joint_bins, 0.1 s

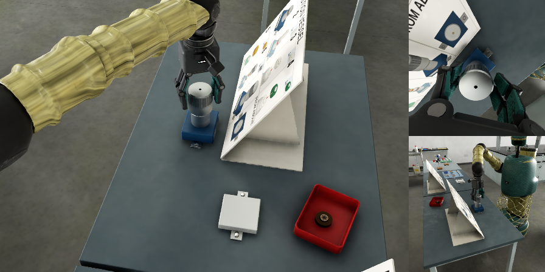R joints 125 -5 51 59 142 79 134, 850 189 114, 0 0 -100, -100 -4 0, 68. Torso joints 401. Base. Camera 692 -586 794, 15 68 -72, 98 -22 0

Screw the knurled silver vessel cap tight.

124 130 135 128 120 131 89 154 128 128 128 128
